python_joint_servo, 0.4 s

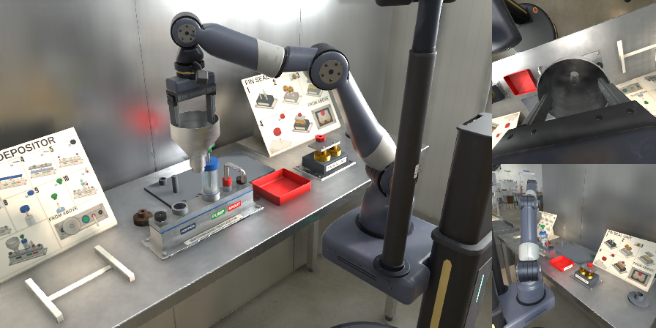R joints -56 39 29 0 113 56, 354 436 1233, 0 -1 -100, 1 100 -1, 91. Torso joints 497. Base. Camera -517 1038 1647, 67 -59 -45, -67 -74 -2
arm.servo_j([-0.979, 0.673, 0.502, -0.008, 1.971, 0.986])
arm.gripper.move(0.091)
torso.move(0.497)
base.move(0.000, 0.000, 0.000)

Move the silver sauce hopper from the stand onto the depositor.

arm.servo_j([-0.968, 0.798, 0.505, -0.006, 1.840, 0.975])
arm.gripper.move(0.094)
